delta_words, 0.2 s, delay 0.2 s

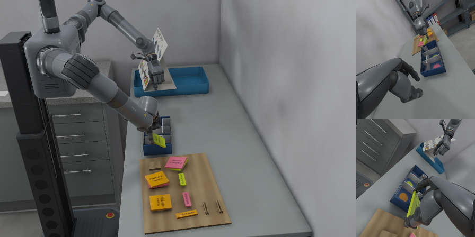R -133 795 1329, 9 100 1, 0 -1 100, 48, tips 16 2 124, 27 89 125, 6 45 64, -13 42 57. L -138 737 1737, 4 100 -7, -46 8 88, 10, tips 17 -28 124, 25 -65 125, 6 -44 75, -13 -40 67. Base. Camera 909, -1 47 88, 100 3 0

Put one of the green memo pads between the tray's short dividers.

R left 4 up 3 away 93 tipnear 1 cw 2 tipleft 8 close 15t503512501i499489500m500500500r500501499 L right 0 tipaway 0 open 1t500500500i500500500m500500501r500499500
